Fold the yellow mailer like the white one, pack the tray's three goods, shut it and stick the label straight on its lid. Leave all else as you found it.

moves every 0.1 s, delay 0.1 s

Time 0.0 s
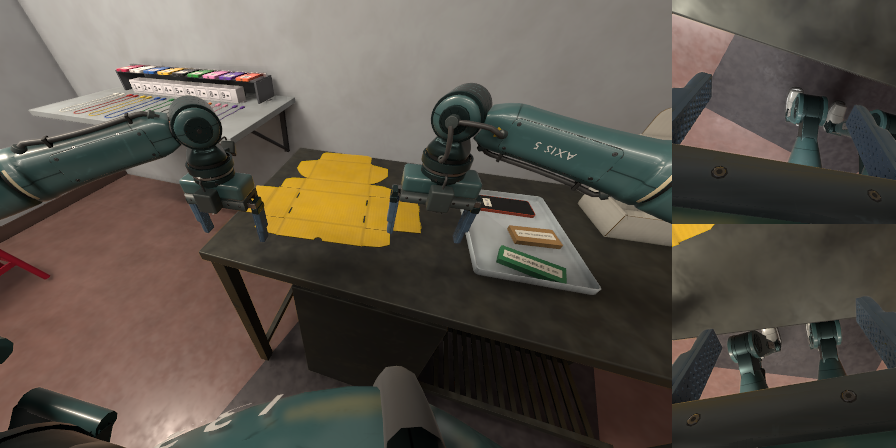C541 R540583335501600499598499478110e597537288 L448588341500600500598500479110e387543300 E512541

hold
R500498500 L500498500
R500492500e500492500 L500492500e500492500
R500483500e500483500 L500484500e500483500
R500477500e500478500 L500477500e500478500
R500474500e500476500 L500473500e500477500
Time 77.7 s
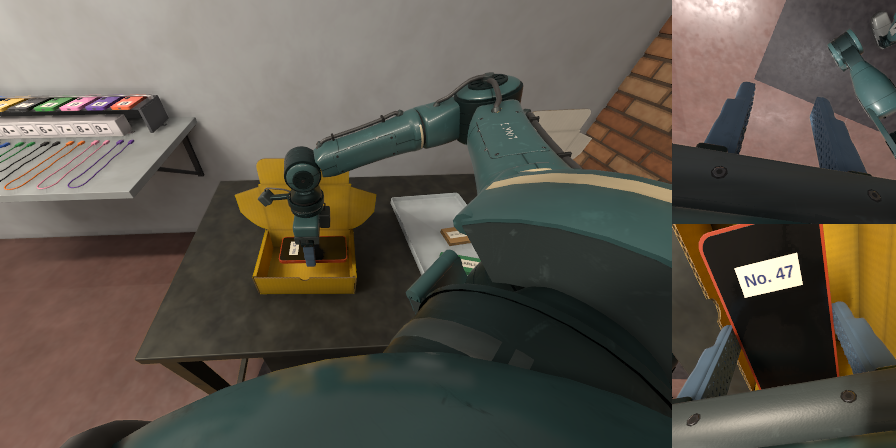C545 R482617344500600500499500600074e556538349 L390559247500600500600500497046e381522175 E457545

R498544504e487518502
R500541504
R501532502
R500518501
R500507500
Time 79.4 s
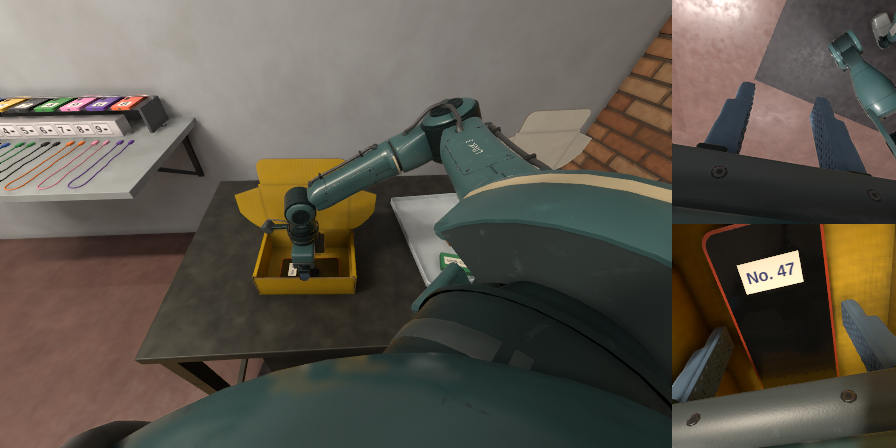C545 R481634345500600500499500600089e548544350 L390559247500600500600500497046e380522175 E457545

R519449496e530480493
R537469497e544490487 Le501497499
R554487497
R562496497
R562499497
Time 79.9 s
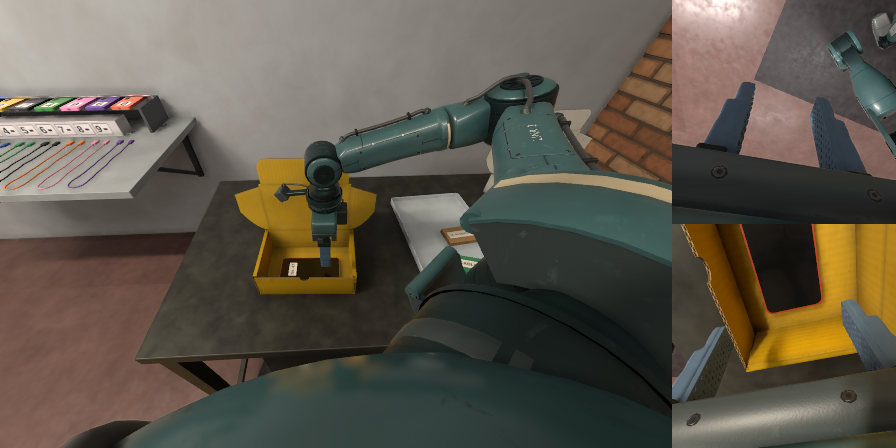C545 R496612343499600500499500600089e569537344 L390559247500600500600500497046e381521175 E457545

R561499497
R561498498
R561499498
R562500498e540514439
R562501499500502499500e532514438
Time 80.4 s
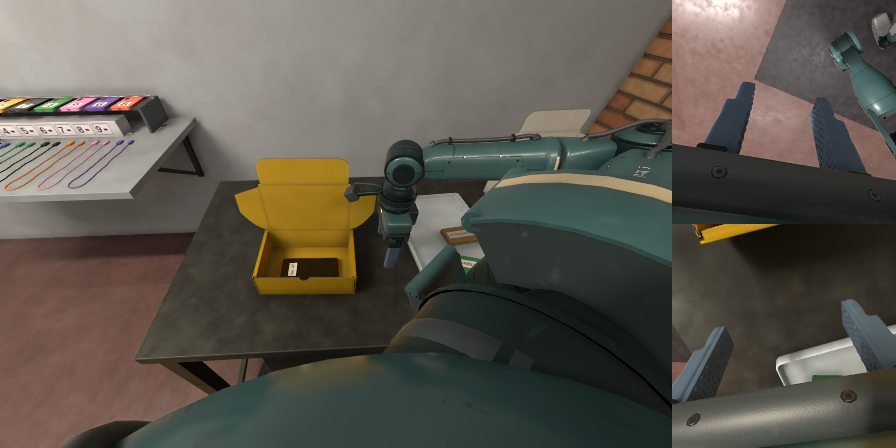C545 R533611342499600500499500600089e605545310 L390559247500600500600500497046e381521175 E457545

R561503501500504499500e524510441
R561506504499506499500e516503450
R560508505499508499500e511502456
R560509506500509500500e507501462
R560510507500509500500e504500470
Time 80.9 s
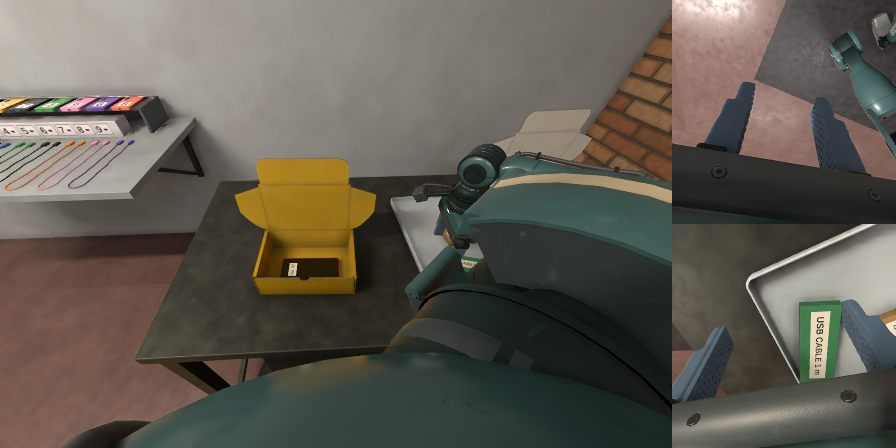C545 R567614343500600500509501600089e613548283 L390559247500600500600500497046e381521175 E457545

R559510507500509499500e502502477
R554510507500509499500
R533506504501506500500
R511501501
hold
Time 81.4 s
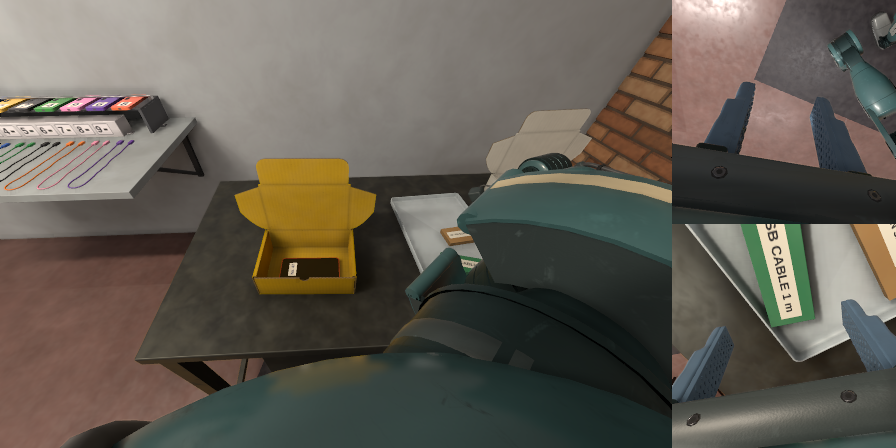C545 R592618346499600500523500597089e614549275 L390559247500600500600500497046e380521175 E457545

R499500501
R498502501500500499481
R490511503500499500500
R481520506500497500500
R477525507500497500500
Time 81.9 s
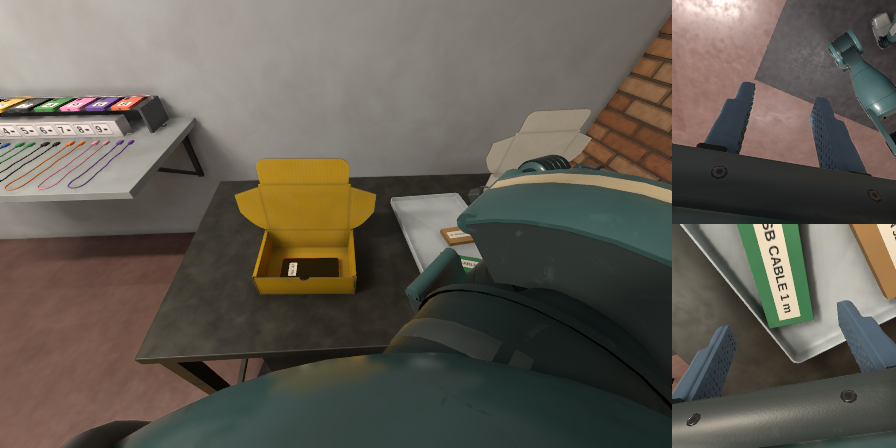C545 R591620347500600500522500597078e614549277 L390559247500600500600500497046e381521175 E457545

R479525506500497500500e497507519
R487522503e497508513
R494519502e498506508
R498518500
R500517500
